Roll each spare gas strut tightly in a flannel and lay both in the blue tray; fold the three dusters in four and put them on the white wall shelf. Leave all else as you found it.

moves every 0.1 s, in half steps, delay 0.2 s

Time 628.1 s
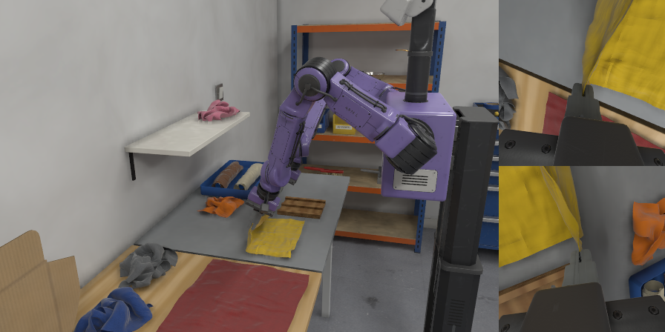C519 R519661626456590503415458531002e583551667 L497661565463591520588541477002e540537521

R554542486507502523500 L553538488508496527500
R562548483506502527500 L559544486509496529500
R559548480506502527500 L559546486511496528500
R552544480508502525500 L552544486509498524500
R547540484506502521500 L548542485508498520500
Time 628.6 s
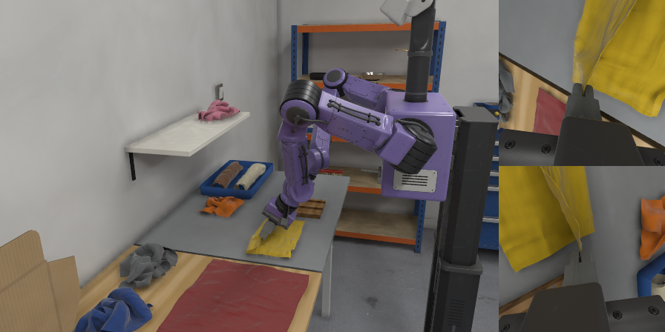C519 R529668623444583508422444530002e583561671 L507668562449582524581556481002e530549507

R543536485505502517500 L544536487505498517500e485560519
R542534487505502515500 L542534487505498517500e488556522
R542532487505502515500 L541530490505498515500e492560521
R536528489504502513500 L534528490505498515500
R525518492 L523518493
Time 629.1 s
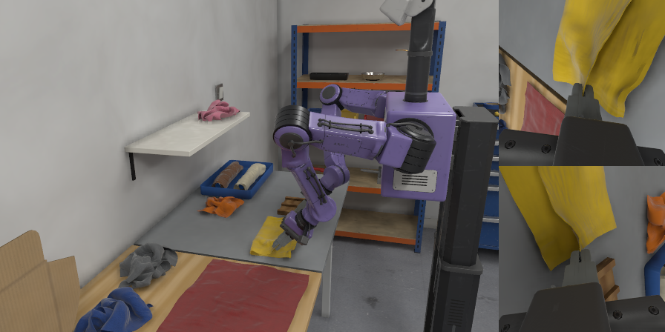C519 R539677619433573512431433528002e581576672 L516676560437573527572568486002e525564507

R511508495502500506500 L511510497502500506500
L504502499
hold
hold
hold
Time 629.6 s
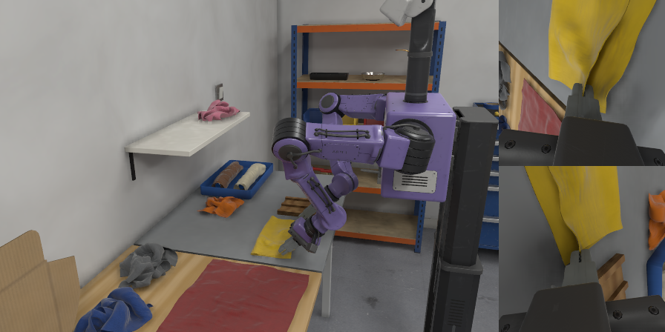C519 R543679618429569514435429527002e580584672 L520679559433569528569572487002e524572509

R500500500
R502500499 L502500499
R508500500 L508500498
R516500497 L515500495
R521502494 L519502494
R519502494 L519502494
R513502496
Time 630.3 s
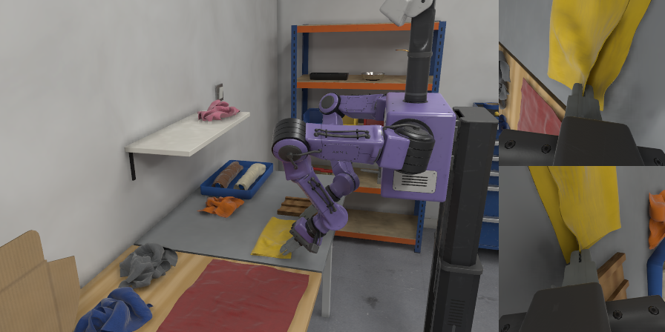C519 R544680618429569514435429527002e580584672 L522679558433569528569572487002e524573509

L506500498
R502500499
hold
hold
R500498500500500500510 L502500499500500500510
R500498500500500500508 L500498500500500500508
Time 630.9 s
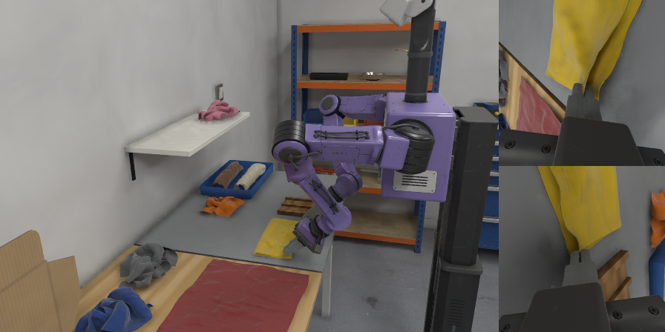C519 R546680617429569514435429527002e580586672 L524680557433569528569572487002e524574509

hold
L500498500
R500498500500500500509 L500498500500500500508
hold
hold
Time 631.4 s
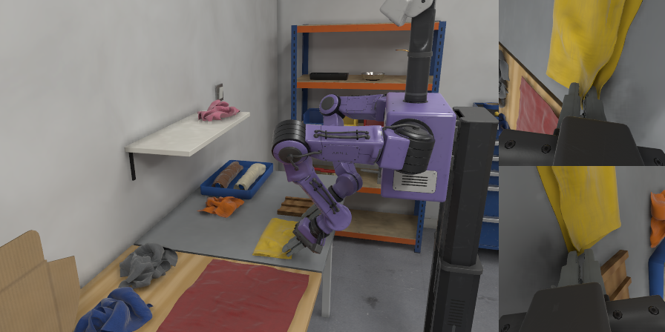C519 R546680617429569514435429527009e580585672 L524679557433569528569572487010e524574509

hold
L502500499
R502498499 L504498499
R506496498 L507496496
R510494497 L511494495
R515494495 L517494493
R517492495 L522492491
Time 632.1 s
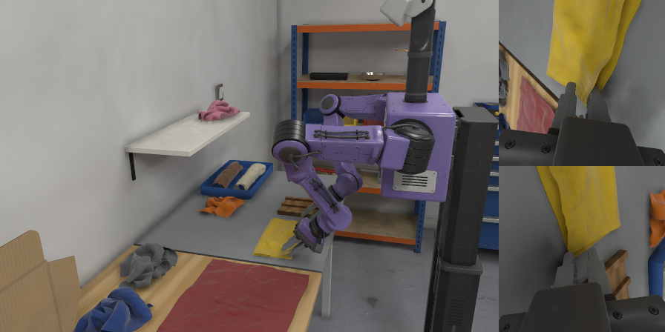C519 R547679617429569514435429527018e581585672 L524679557433569528569572487018e524574509

R520490496 L526490490
R520486496 L526486488
R519480494499500498500 L524480489499500498500
R515472493498500492500 L524472489497502490500
R512464492495498485500 L521464487495502485500
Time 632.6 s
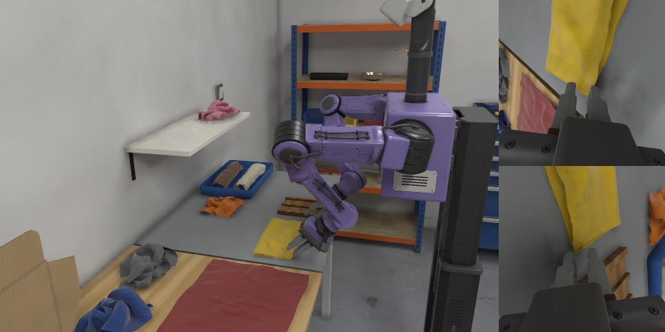C519 R550677616429569514435429527018e582586673 L529677555433569528569572487018e524574508

R510456493494498479500 L519456486494502479500
R510456491494498479500 L517456488494502481500
R506468494 L512468492496502487500
hold
hold
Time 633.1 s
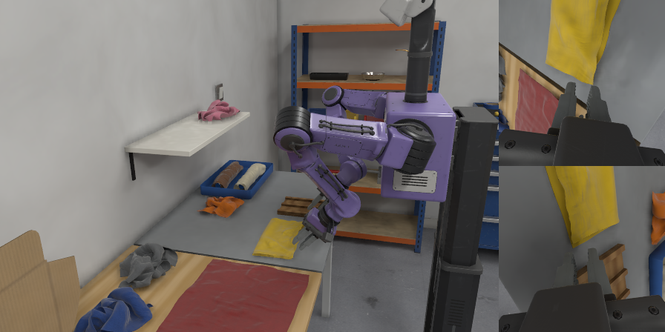C519 R553670615437577511428437529018e584576675 L533670553441576526575564484018e525563504

hold
hold
R492496494490512495508 L492496494
R484492490482524489516 L484494490501500498500
R477488486477532486500 L479492486
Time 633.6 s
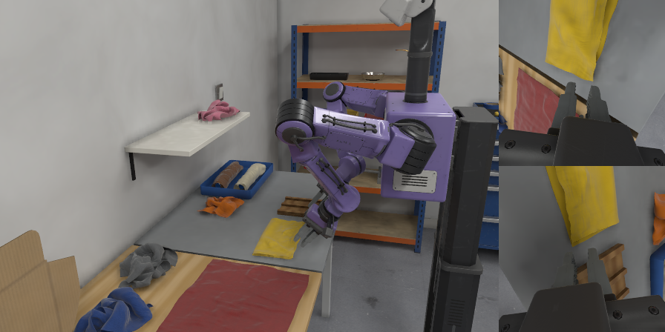C519 R553668614439578510426439529018e584574676 L534668552444578526577561483018e526559502

R476488484474536485508e505498503 L476492484503500495500
R476488482474536485500e503496503 L476494484
R476488484474536485508 L476492484503500495500
R476490482473536485500 L476492484
R473492481474536485505 L475492487501500498500
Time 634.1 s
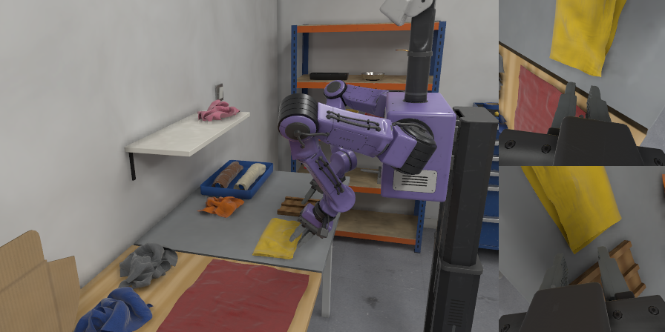C519 R549666612448585510430452553042e585573676 L530666550445579527579560484018e527555497

R471496480479538486500 L475492487501500498500
R468500478483540484504 L474492489
R465502475485542486500 L474492489
R462504472485542486504 L474492491
R462506472487542485500e467510468 L477492492
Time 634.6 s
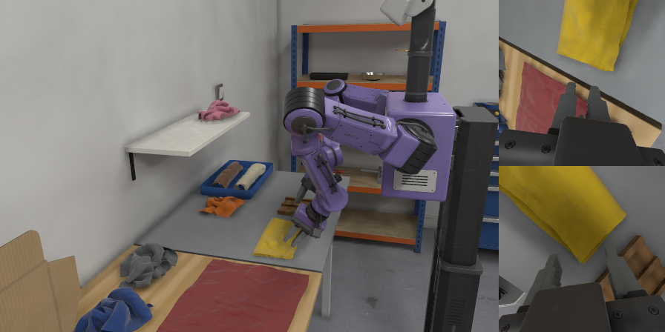C519 R543665608460592507444470577059e583571674 L525665547447580528580558485018e530551492

R462506472487542485504 L477490492
R462506472487542485500 L476490490
R462506470487542485505 L474490491
R464506469487542485500 L476492490
R464504469487542485504 L474492491
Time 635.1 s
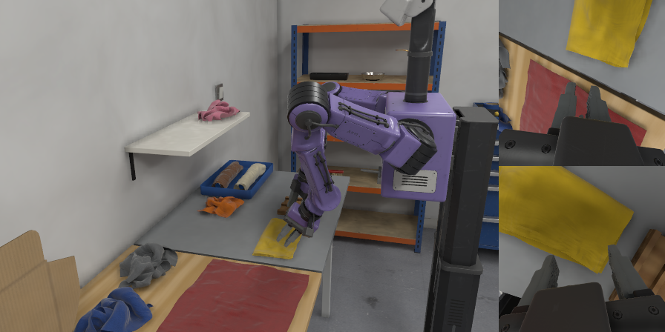C519 R535666602473596508468483593067e575573666 L520663545447580528580558485018e532547489

R464504469487542485500e479514471 L477492492
R462506470487542485504 L477490492
R464510471487540485500 L477490492
R465514473488540487500 L477492492
R470526476490536486500 L477492494
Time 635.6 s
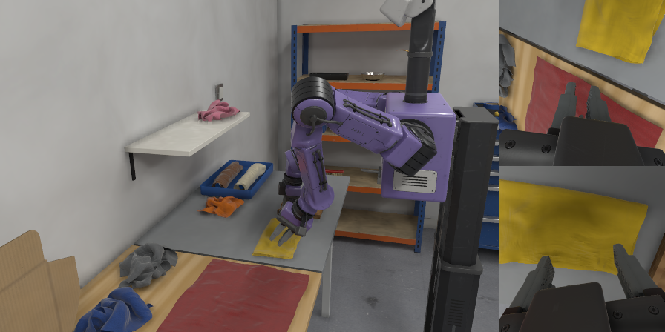C519 R528667596487599506498494600080e570575659 L514661543447580528580558485018e534545487

R473536481492530488500 L480492496
R479544487495526489500e488542474 L484492496
R484548490495522491500e491542478 L487494498
R490544495496516495500 L491496498
R493540496 L494498500
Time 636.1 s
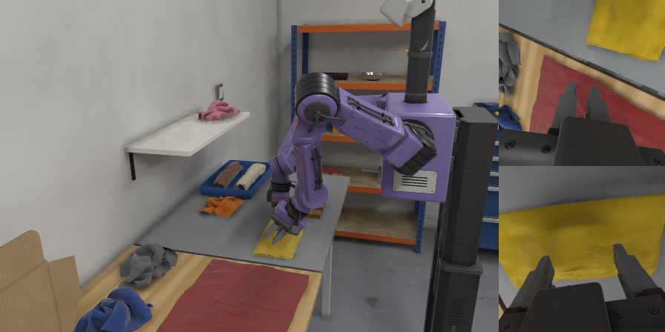C519 R521673591498600501522500597080e566580652 L510659542447580528580558485018e536542485

R497534497
R499530498500500500500
R500528500
R501526502
R500518500
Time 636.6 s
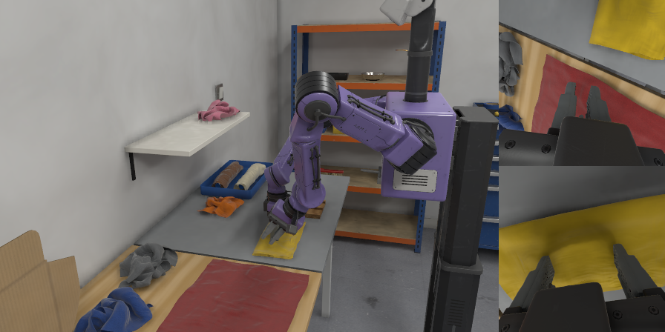C519 R520681590500600499529500596080e565586649 L508659542447580528580558485018e536542485

hold
hold
hold
hold
hold
R501510502500500500494
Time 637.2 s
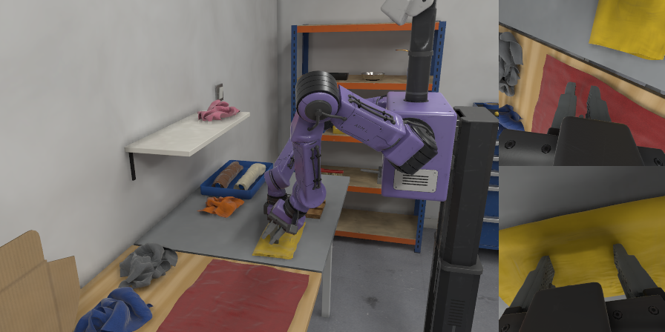C519 R520683590500600500529500596080e564587648 L509659542447580528580558485018e536542485

hold
R501510502500500500497
hold
R501510502499500498495
hold
R500510500499500498497
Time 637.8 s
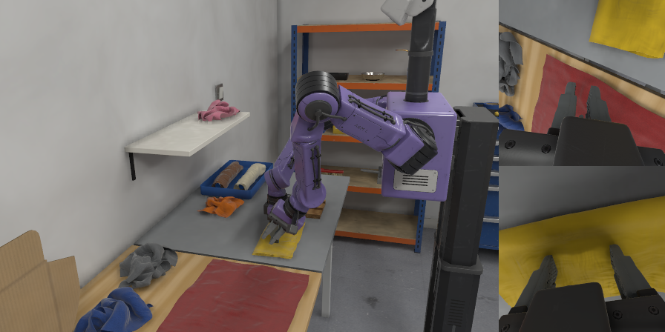C519 R520683590500600500529500596072e564587648 L509659542447580528580558485018e536542485

hold
R500510500500500500495
hold
hold
hold
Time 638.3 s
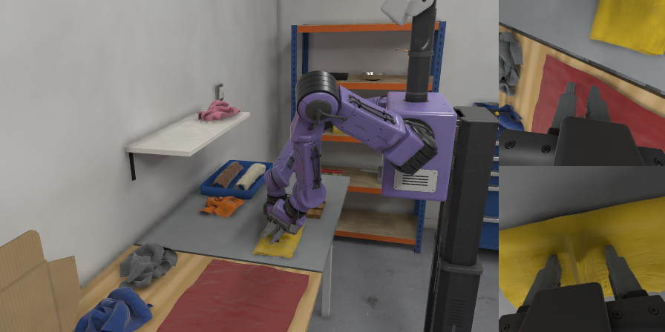C519 R519683590500600500529500596059e564587647 L509659542447580528580558485018e536542485

R501510502500500500494
hold
R501510502500500500497
hold
hold
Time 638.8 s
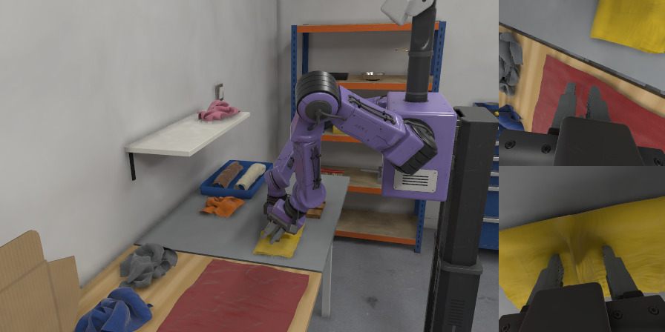C519 R519683590500600500530500596051e564587647 L509659542447580528580558485018e536542485

hold
R501510502499500498494
hold
R501510502500500500497
hold
R501510502500498500494
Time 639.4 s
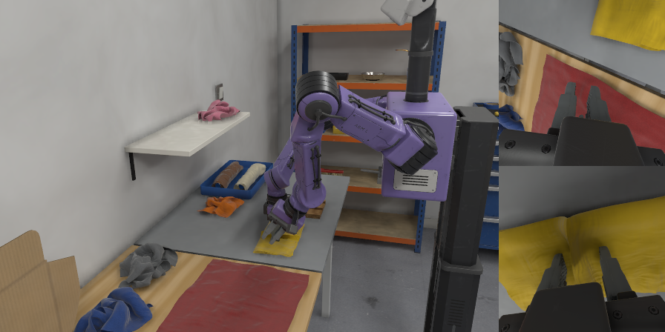C519 R519683590500600500530500596043e564587648 L509659542447580528580558485018e536542485

hold
R500510500499500498497
hold
R500510500500500500494
Re503512503
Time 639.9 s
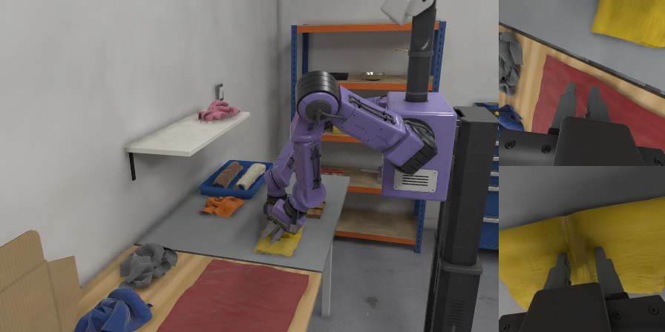C519 R519683590500600500529500596035e564587648 L509659542447580528580558485018e536542485

R501510502500500500497
hold
R501510502499500498494
hold
R502510501500500500497
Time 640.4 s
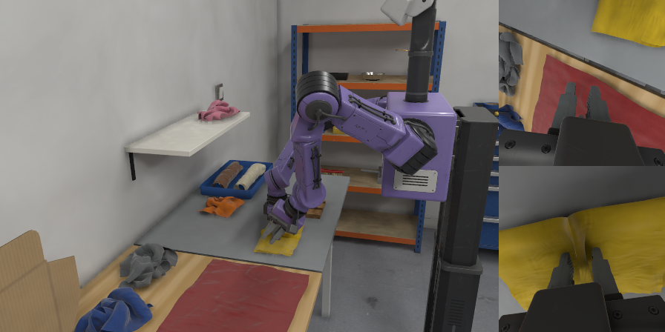C519 R519683590500600500529500596022e565588648 L509659542447580528580558485018e536542485

hold
R502510501500500500494
hold
R500510500499500498497
hold
